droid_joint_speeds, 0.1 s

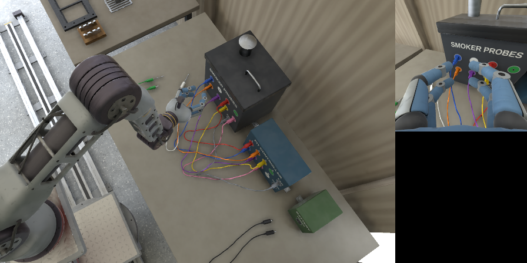R joints -14 61 118 -10 -69 89, 762 196 205, 86 37 -34, 40 -92 1, 30, tips 19 -23 147, 18 23 147, -18 23 147, -18 -23 146. Torso joints 615. Base. Camera 538 -224 1175, 15 29 -95, 88 -47 0

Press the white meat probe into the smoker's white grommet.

[-0.31, 0.02, -0.20, -0.06, 0.20, 0.01, 0.76, 0.000, 0.000, 0.000, 0.000, 0.000, 0.000, 0.000, 0.000, 0.000, 0.000, 0.000, 0.000, 0.000, 0.000, 0.000, 0.00]
